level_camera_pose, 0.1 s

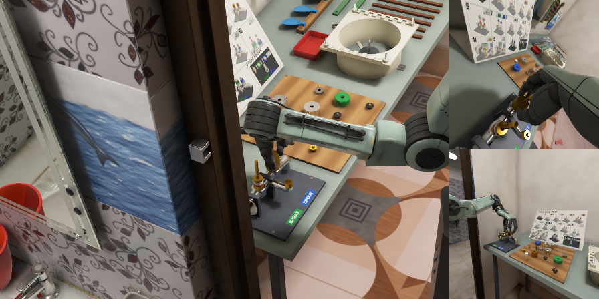R -17 1243 1283, 0 100 0, 25 0 97, 31, tips 14 31 148, 31 80 150, 6 80 150, -13 52 67. Camera 1347, -7 68 73, 99 10 0
R496811571500600500525500597031t500500500i500500500m500500500r500500500

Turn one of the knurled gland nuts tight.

R496811571500600500525500597043t505494500i500507499m502506500r500498506
